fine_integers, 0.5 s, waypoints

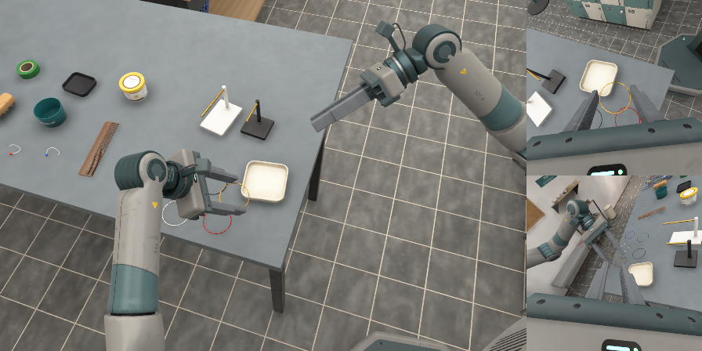R 607 -67 227, 21 87 -44, 63 -46 -62, 26. L 636 132 90, -8 -58 -81, -93 34 -15, 67. Camera 212 300 916, 44 -26 -86, -56 -82 -5
60656,-6661,22652,-20020,-5860,-6548,2582,63558,13208,8986,14695,-22024,6429,6710

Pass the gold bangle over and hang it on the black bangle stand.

62632,1473,19490,-20051,-3103,-4664,2582,64331,8839,16149,13087,-20949,11807,6226
